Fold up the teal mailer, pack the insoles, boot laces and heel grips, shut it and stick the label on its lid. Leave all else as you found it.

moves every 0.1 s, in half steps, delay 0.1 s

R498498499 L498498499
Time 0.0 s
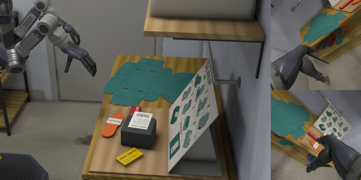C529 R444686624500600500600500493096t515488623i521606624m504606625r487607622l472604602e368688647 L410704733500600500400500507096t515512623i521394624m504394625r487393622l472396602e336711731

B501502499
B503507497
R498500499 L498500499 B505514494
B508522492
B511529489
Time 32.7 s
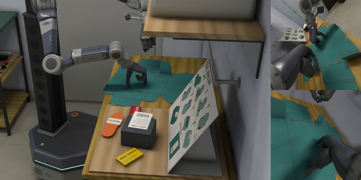C529 R504735686500600500589500545053t515501624i515593625m506544574r490541566l478539559e407702669 L516709724517598494511504599000t517461607i519447608m506457575r490460566l479461560e500675827

Rt496506501 L512504542488500501500t497520508i497474513
L516496548490500502500t498520515i497478518
L514476543t499517515i499485514
R501518507i501498500 L505458521501498503500t502513509
R508518524 L494446486504494506500t501507503i501498501
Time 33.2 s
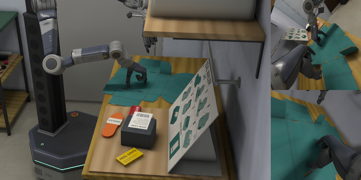C529 R504735686500600500590500545053t515501625i514592625m506544574r490541566l478539559e407702669 L519706734517598488510510599046t515494623i514410625m506457575r490460566l479461560e495675837

R511518541i502499501 L484454461504488509500
R512518548 L481476453504480511500t499501500e530472459
R512518553t504508501i503503501 L479492453503476513500e523482462
R511520555t506507500i503505500 L478500455501474512500e519492458
R507520544t507507501i503506500 L476504454501474512500e516496454
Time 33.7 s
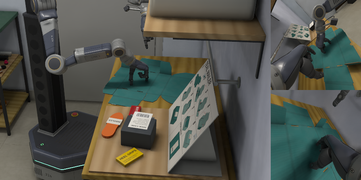C529 R507735695502600500590499544050t508501624i514588626m506544574r490541566l478539559e411703671 L514698723508599493494507600051t515499624i515408625m506457575r490460566l479461560e503669826

R503520526t508507501i503506500 L477504453501474512500
Rt509507501i503506500 L483504462502480510500
Rt509507501 L493502483500490504500
R496520509t509507501
Rt509506501
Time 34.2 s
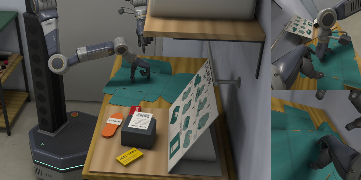C529 R509735698501600499589499545052t512502624i516593626m506544574r490541566l478539559e412702671 L510699714502600495476505597051t515499624i515408625m506457575r490460566l479461560e505669818

Rt509506501
Rt509505501
Ri500501499
L499500502
Rt506503500
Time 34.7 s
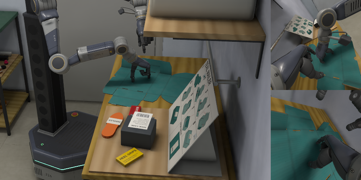C529 R509735699500600499589500545050t516504625i516594625m506544574r490541566l478539559e413702671 L510699715502600495476505597051t515499624i515408625m506457575r490460566l479461560e505669818

hold
Rt504502500i500499500
Rt503501501
Rt502500501i500499501
Rt501500501i500498501 Lt500502500i500498500
Rt501499501 Lt500506500i500493500
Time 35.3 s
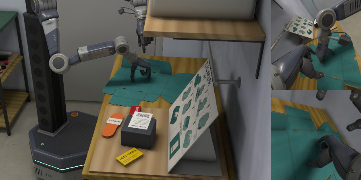C529 R509735699500600499589501545050t518504625i515594625m506544574r490541566l478539559e413702671 L510699715502600495476506597051t515499624i515408625m506457575r490460566l479461560e505669818

Rt500499500 Lt500510500i500489499
Lt500511499i500489498
Rt500498499i501499500
Lt500504499
Rt500498500
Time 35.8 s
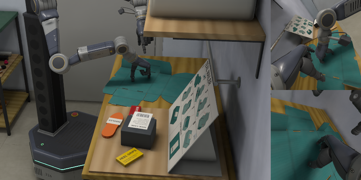C529 R509735699501600500589500545051t517503624i515593626m506544574r490541566l478539559e413702671 L510699715502600495476506597072t515512623i515394624m506457575r490460566l479461560e505669818

Rt499497500i501498501
hold
hold
Rt499497500
Rt499496500
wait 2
Rt499495500
R494518499i502499500 L499502502t500497501i500506502
R494504499 L506516523502508501500t500488502i500511502
R493486501 L518534549504520500500t500487501
R502480519t499499500i501497500 L523544565504524500500t500494500
R510486538t499502500i499500500 L521546569504526502500t500498500i500503500e474518552
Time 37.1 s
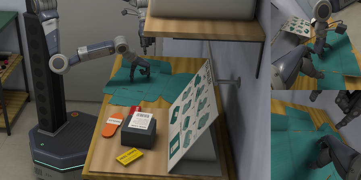C529 R509733701500600500589500545055t516498625i516591626m506544574r490541566l478539559e414702671 L513706724501600497488503599054t515500625i515405626m506457575r490460566l479461560e501672826

R507494535t500503500 L519546565504526502500t500499500i500503500e476514544
R504498515 L519548561504522500500t500490501i500509501m500500498r500500498l500500498e476516535
Rt500501500 L513558545504518500500t500499500i500501500m500500499r501500500l500501500e478524522
L509568527503512499500t500492500i500508500m500500498r500500499l500500499e479528510
L504576513t500503499i500496499m500500501r500500501l500500501e479532501
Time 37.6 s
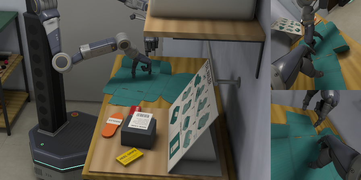C529 R510732705500600500589500545052t515501625i515592626m506544574r490541566l478539559e416701672 L518721738500600500507500600048t515496625i515411626m506456573r490460565l479461559e494678835

L502580505e479532496
L497564501
L497540501
L498520499
L497506501
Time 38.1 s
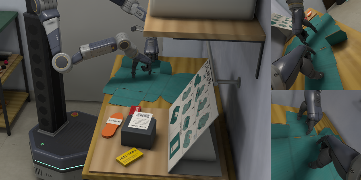C529 R510732705500600500589500545052t515501625i515592626m506544574r490541566l478539559e416701672 L518735738500600500507500600052t515499624i515408625m506456574r490460566l478461560e491684834

L503506517
L510506534
L514506547
L515506550t499503500
L515506550i500502500
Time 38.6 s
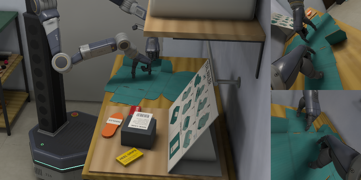C529 R510732705500600500589500545052t515501625i515592626m506544574r490541566l478539559e416701672 L520735745501600500507500600050t516496624i515406625m506456574r490460566l478461560e489684838

L513506549i500503501e485498526
L513506549t499504501e486496524
L514506547
L510506534t499504500i500503500
L504506518t500499500i500503501
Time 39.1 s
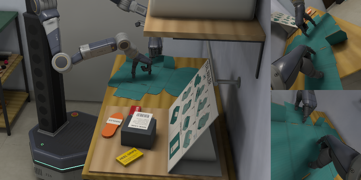C529 R510732705500600500589500545052t515501625i515592626m506544574r490541566l478539559e416701672 L524735757501600500507500600051t515498625i515407626m506456574r490460566l478461560e484684845

L501496507t500490500i500510501m500500498r500499498l501500498
L502484505t501482500i501519501m500500497r500500497
L504476515492500498500t501480499i501521500m500500497l501499497
L504474527482500495500t501483498i501516498m500500497r500500497l501500497
R496498500 L505478530480500495500t499504499i499508499m500500503r500500503l500500502
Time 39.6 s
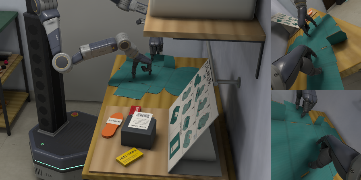C529 R510732705500600500589500545052t515501625i515592626m506544574r490541566l478539559e416701672 L526731760502600494507506600020t516478625i516429626m506456571r490460563l479460557e480685848

L503488517488500496500t499501500
Lt499499500
Lt500496500
L499498502500500500500t500495500
L500494509494500499500t500493499i501508498m500500499r500500499l500500499
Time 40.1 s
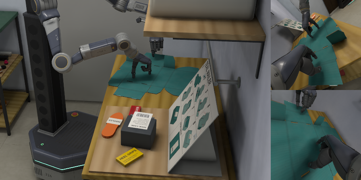C529 R510732705500600500589500545052t515501625i515592626m506544574r490541566l478539559e416701672 L526729762503599489507511599018t515477624i515431626m506457574r490460566l479461559e477686850

R498498499 L503490517487500498500t500498500i500500499m500499500r500499500l501500500
L503492513489500499500i500499500m500499500
Lm500500501l500500501
hold
hold
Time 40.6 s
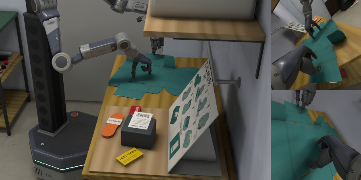C529 R510732705500600500589500545052t515501625i515592626m506544574r490541566l478539559e416701672 L527728764504598482507518598016t515475624i515432625m506456575r490459566l479461560e474688851

Lr500501500
hold
L497498501
L496498500
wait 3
R497520501 L505500521488500496500
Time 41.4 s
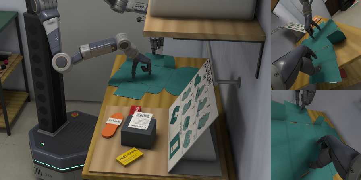C529 R510732705500600500589500545052t515501625i515592626m506544574r490541566l478539559e416701672 L527728765504598482507518598016t515475624i515432625m506456575r490460566l478461560e474688851

R497536501500502500500 L512500542477498493500
R497526501 L513502549470498492500
Rt500501500 L514506547470498492500
Ri500501500 L518516545470500496500e470522494
Rt501501500 L517526542471500499500
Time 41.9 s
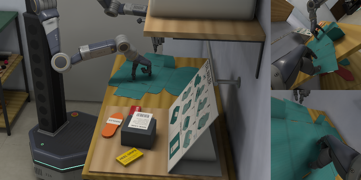C529 R510735705501600500590499544052t514500624i515591626m506544574r490541566l478539559e415702673 L530729775510591460507539592016t515475624i515432625m506456575r490460566l478461560e462696851

L509536527478500500500
Rt501502500i500502500 L498540504486500502500
L491526478493500501500
L488504462
Ri500503499 L488480465504500500500e498498504
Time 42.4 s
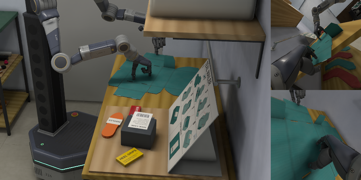C529 R510735705501600500590499545053t515500624i515591626m506544574r490541566l478539559e415702673 L531737776510584446507553584016t515475624i515432625m506456575r490460566l478461560e459701846

L493464479509500500500i500504500
Rt501503500 L492458480512500499500t501497500i500505500
Rt501503501 L489462477513500497500t501497500i500505500
Rt501504501 L488466479509502496500i500505500
L488472483504504496500t502491499i500503499m500500499r500500499l501500499
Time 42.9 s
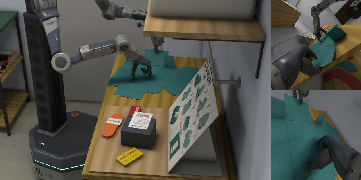C529 R510735705501600500590499545053t515500624i515591625m506544574r490541566l478539559e415702673 L530729772511588453507546588021t513482625i516436626m506456575r490460566l478461560e460698849

Ri499503500 L490484488502504496500t503485498i501507498m500500497r500500497l501500497
Rt501504501i499504500 Lt504480496i502510496
Li501509497m500500497r500500497l501500497
Rt502504501 Lt502491498i501505498m500500497r500500497l501500497
Ri500501500 Lt501493499i500503500m500500497r500500497
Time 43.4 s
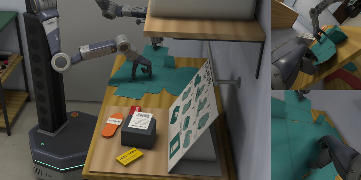C529 R510735705500600499590500545054t515500625i514594625m506544574r490541566l478539559e415702673 L529725770513588455510544589000t515467622i517448622m506456571r490460563l479461557e460697850

Lt501494499i500502500m500500497r500500497l500500498
Rt501505500 Lt501492498i500504499m500500497r500500497l500500498
L496494494503500499500t502491498i501505499m500500497l500500498
Ri500500501 L491468478512500499500m500500497r500499498l500499498e521478515
L485442459523500498500i501505498m500500497r500499498e544456524
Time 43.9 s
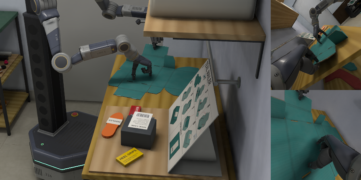C529 R510735705500600500590500545054t515501624i515594625m506544574r490541566l478539559e415702673 L528724770513589456510542590000t515465622i517450622m506456567r490461559l479460553e462695851

Rt502505501i501499501 L480436445529500496500t501490498i501506498m500500497l500499499e563446518
Ri501499500 L480442438529500496500i501507498m500499498r499499499l500499499e573442506
Rt502506501 L477452430528500498500m500499498e581442491
L477462426526500497500t502491497i501509496r500499499l500499499e587440474
Ri500498500 L474474422527500496500t502490497i501510496r500498499
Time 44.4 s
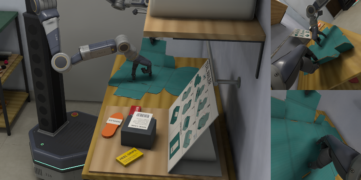C529 R510735705501600500590500544054t515501624i515594626m506544574r490541566l478539559e415702673 L523709755515597481511518598000t515464623i517450624m506455563r490459557l478459552e482680851

L475482425524500496500t501492498i501507497r500499499
R496518500502500501500 L486488457t500497499i500502499r499500500
Ri500497500 L500494500t500501500i500499500r500501501l500501501
Rt500507501 L510496534491500500500t500502500i500498500
Rt500507500 L514498547487500500500t500503500i500497500
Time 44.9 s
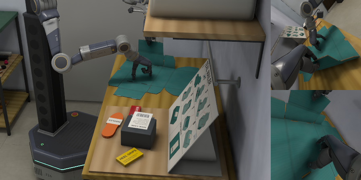C529 R510735705500600500590500545054t516500624i515594625m506544574r490541566l478539559e415702673 L520706745517598493512505599000t514465623i517449624m506455562r490459557l478459551e490675846

Ri500496500 L514484547t500504500i500495500e470504534
L511468532499498502500t501514500i499483501m500502504r500501503l501501503e494482521
L503456490503492508500t501525500i498475502m500501507r500501506e525468495
Ri501495501 L491456451504482513500t501531500i498469502m500501505e548464466
L481474435506474514500t500522500i499474500m500500506r500500503l501502503e548470457
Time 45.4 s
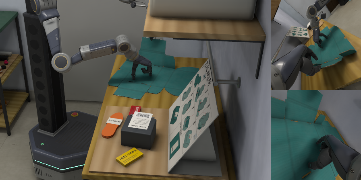C529 R510735705500600500590500544054t515500624i515594625m506544574r490541566l478539559e415702673 L522699751513599489507510599026t515484624i516429625m506457567r490460561l479460555e491670847

Rt501508501i501494501 L472496435504470515500t500510500i500484500m500500506r500500502l501502503e538482456
L469504437502466514500r500500502e530490457
L471504443502468514500t500499500i500498500r500500502e529492456
Ri501493501 L482502464502480510500r500500502l500499501
Rt500509501
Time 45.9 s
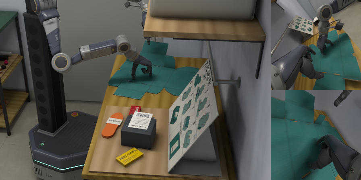C529 R510735705500600500590500544054t515500624i515594625m506544574r490541566l478539559e415702673 L515698734502600495478505598052t515499624i515408626m506457574r490460565l479462558e500667837

Ll500499501
hold
Ri501492501 Ll500500501
Rt500509501
Ri500492502 L501502498
hold
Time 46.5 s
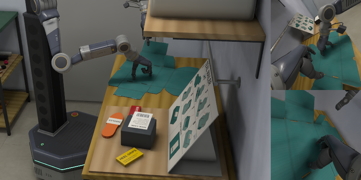C529 R510735705500600500590500544053t515500624i515593625m506544574r490541566l478539559e415702673 L515698734501600495477505597051t515499624i515408625m506457574r490460566l479461559e499667836

Rt499510501i500492501
hold
hold
R496494500t500510501 L473528504502494501500
R488474496500500500500 L445554511504490500500
R464470482504496493500t501500500i500499500 L435562514506490501500
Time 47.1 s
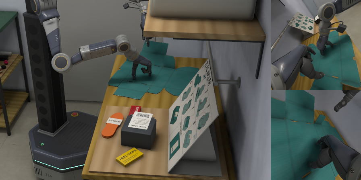C529 R510734705500600500590500545042t515508625i515587626m506544574r490541566l478539559e415702672 L512702735501600496474504597051t515499624i515408625m506457574r490460566l479461559e497671838

R434480467506490487500t500493499i500505499 L435562514506490501500
R420490460506490487500t500492499i500506499 L447570512504492500500e473538509
R419494457505492489500 L465576507502494501500e470538510
R427500454505492494500 L485584504e468538506
R431506450504494497500i500501500 L496588503e470536503
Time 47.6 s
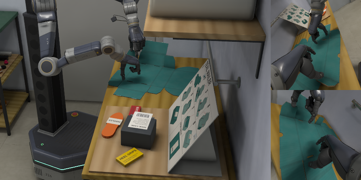C529 R492729695510599505586489550051t515502624i515591625m506544574r490541566l478539559e394710681 L498722738500600500467500594051t515499624i515408625m506457574r490460566l479461559e489682841

R433508446 L499576502e475528501
R437512448e464508531 L497558501
R462526470e478506527 L497530501
R487540494e492508525
R502540505499500502500e498508521 Lt501500501
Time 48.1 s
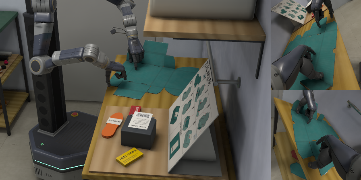C529 R478734684511599507585487551052t515501624i515592625m506544574r490541566l478539559e386713690 L498735737500600499467501594051t514499624i514408625m506457574r490460566l479461559e485685841

R504540506 L501518503
R504540509 Li501500500
R507538513t504503501
R508538515
R509534518t508506502
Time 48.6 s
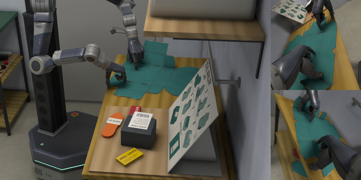C529 R479735686508600503585492551056t509497623i515592625m506544574r490541566l478539559e387713689 L498735738500600500467500594051t514498625i515407625m506457574r490460566l479461559e486685840

R507520517t511509502 Lt501501500
R506502514511498492500t514512502
R505480521513496488500t516515503 Lt501501500i501500501
R507460526513494488500t512515502
R510452534510492489500t503505500 Lt501500500
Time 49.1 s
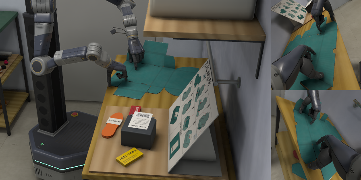C529 R480733691510599506584488554052t518501625i515592625m506544574r490541566l478539559e387713689 L499735737500600499467501594052t515500624i515409626m506457574r490460566l479461559e486686841

R513456545507492490500t503507500 Li501498500
R514468552506492492500t504511501
R517480555507492495500t506515501 Lt502499501
R520498564510492494500t508519502e505502507 Li502496500
R519512556508492493500t500503500 Lt502498501
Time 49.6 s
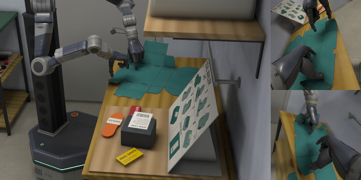C529 R484724702515598511578481560048t519505625i515592625m506544574r490541566l478539559e390713687 L499735737500600499467501594052t515500624i515409626m506457574r490460566l479461559e485686841

R514526552507488490500t496495500 L497520505t501499500i501498500
R511538546507486490500t496493500 Lt500494500i500505500m500500499r500499499l500500499
R506548532507486490500 Lt500489500i500511500m500500497r500500497l501500498
R504550518506490492500 Lt500485500i500515500l501500497
R512530504504506497500 Lt501487501i501512501m500500497r500500497
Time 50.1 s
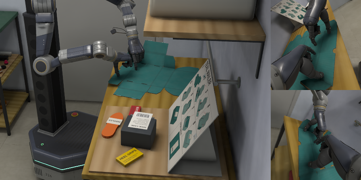C529 R487731714522595520569470566053t515500624i515592625m506544574r490541566l478539559e389714694 L498735737500600499467501594051t515499624i515409625m506456572r490460564l479461558e486685841

R524524496501522503500 Lt501491501i501508501m500500497r500500497l501500497
R532516494501530503500t501502500 Lt502494500i501503500m500500497r500500497
R537508489502530501500 Lt502496500i501501500m500500497r500500497
R549498478497518505500t498507501e532488454 Lt502497500i501500500r499499498l500499499
R564486467493506510500t497508501e569468403 Li500499500r499498500l499499500
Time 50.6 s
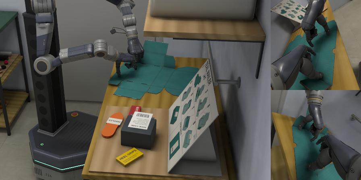C529 R493732713520597513582476552055t517498624i515592625m506544574r490541566l478539559e393713689 L498735738500600499467501594049t514498624i515412625m506456568r491460560l480461554e485686841

R557478471494502508500t498503500 Lt501498500i500498500m500500501r499499501l499499501
R528486485498502504500t499500500 Lm500500503r500500502l500500502
Rt500498500 Lt501498501r500500502l501500502
Rt501498500 Li500496500m500500503r500500502l501500502
Lr500500502
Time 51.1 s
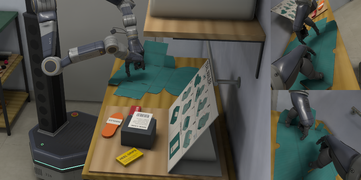C529 R502729707515598509584483551051t514502624i515592625m506544574r490541566l478539559e402709679 L498735738500600499467501594049t514499624i515413625m506456570r490459562l479460556e485686841

Lm500500502l500500502
R500500500 Lt501499500r500500501
Lr500500501
Lm500500501
hold
Li500496500
hold
hold
Lr500500501
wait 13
R505500494 L501516503
R527502464499500502500 L501496503
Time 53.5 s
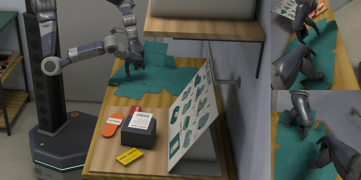C529 R502729707515598509584482551052t515501624i515592625m506544574r490541566l478539559e403709678 L498735737500600499467501594049t514499624i515413625m506457573r490459565l479460558e485686841

R550502431497500505500 L506476501
R561500414496500504500 L536474487503496499500t500501500i500497500m500500502r500500501l500501501
R559500413496500503500 L565486477501492498500
R553510412499500502500 L578496474500492500500i500499500m500500501e533480465
R548518410499500502500 L581498473500492500500e534478463
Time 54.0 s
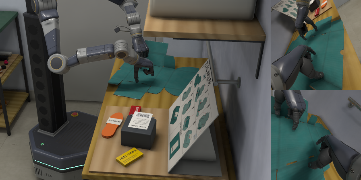C529 R517730687511599507585487552052t515501624i515592625m506544574r490541566l478539559e416698667 L509731734500600501464500593051t515499624i515408626m506457574r490459566l478461559e492682836

R542524407 L581498472498492499500e531482460
R536526415 L581498472498492499500e528484458
R520516447 L581498472498492499500e527482455
R504516479t495500500 L575504475500492500500
R497520496t493500500 L548524484
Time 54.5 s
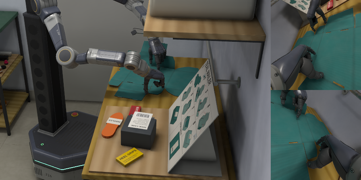C529 R526733668510599507585488552052t521501624i515592625m506544574r490541566l478539559e425689663 L531731727499600500457500590051t515499624i515408626m506457574r490459566l478461559e499677824

R496526503t492500500 L514540494
R496532507 L498530499499500497500
R496538509 L496520504
R499540511t496503500
R501540516t497505500
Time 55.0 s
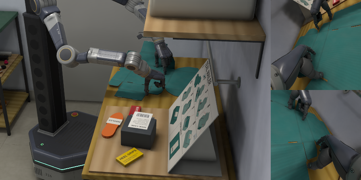C529 R527734669510599505585489551056t515497624i515592625m506544574r490541566l478539559e427689664 L535735725500600500456500590050t514498624i515408625m506457574r490459566l478461559e499679822

R501540521 Lt501502500
R500536522t499510501
R501522521t501512501 Lt502502500
R502506519t504514502
R504482522507500490500t506516502
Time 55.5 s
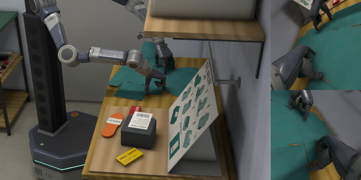C529 R527735672508600504585492552058t509495623i515592625m506544574r490541566l478539559e427689665 L535735725501600499456501590051t514499624i515409626m506457574r490459566l478461559e499679822

R505462530508500488500t507513501 Li501497500
R506454537508500488500t505505500e493502496
R508458538506500492500t501496500e497498496 Lt501499501
R512468539504500493500t500493500 Li499496499
R513480545504500493500t499494500
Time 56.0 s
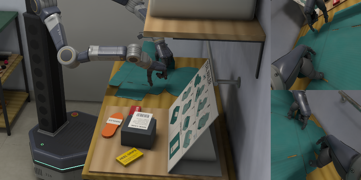C529 R530725681515598509584483551047t516506625i515592625m506544574r490541566l478539559e426690665 L536735725501600499456501590051t515499624i516409626m506457574r490459566l478461559e499679822

R514498547505500494500 Li499496499
R515510550505500494500
R515526550504500493500t500499500 Lt501499500
R513540545504500491500
R508552533507500490500
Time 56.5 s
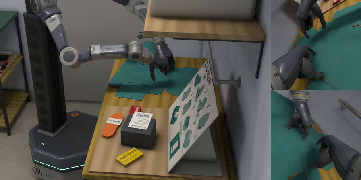C529 R535727694521597513583475550051t515502625i515592625m506544574r490541566l478539559e427695671 L536735725500600500456500590052t515499625i515407625m506457574r490459566l478461559e499679822

R501550521506500492500 Lt501499500
R483522516501500498500
R462510521497500505500 Li500500501
R439494523494498513500e462516490
R422482517491500518500t507496500 Li500500501
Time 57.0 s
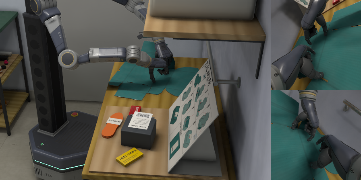C529 R530732700522597513582474550049t512504625i515592625m506544574r490541566l478539559e422699672 L536735725500600500456500590053t515500624i515407625m506457574r490459566l478461559e499679822

R446480504494502513500t502498500
R479492501t500499500
Rt499500500
Li500500499
hold
